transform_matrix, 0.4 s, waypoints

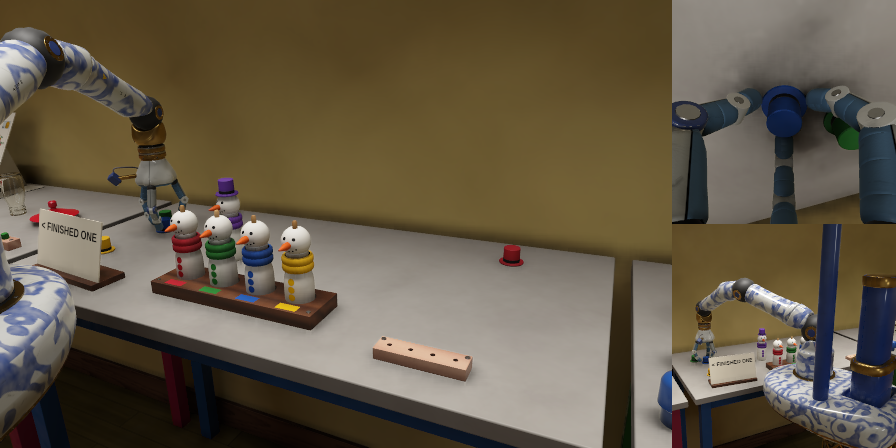R 676 14 26, 0 -1 -100, 99 11 0, 43, tips 0 -29 147, 26 15 146, -25 15 147. Base. Camera -455 -538 392, 94 12 -31, 11 -99 -4
matrix: -0.107 0.994 0.001 0.676 0.994 0.107 -0.009 0.014 -0.009 0.000 -1.000 0.026; gripper: 0.043; thumb: 0.000 -0.029 0.147; index: 0.026 0.015 0.146; middle: -0.025 0.015 0.147
base: 0.000 0.000 0.000

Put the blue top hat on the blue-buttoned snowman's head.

matrix: -0.107 0.994 0.001 0.676 0.994 0.107 -0.009 0.013 -0.009 0.000 -1.000 0.026; gripper: 0.027; thumb: 0.000 -0.021 0.147; index: 0.019 0.011 0.147; middle: -0.017 0.010 0.147
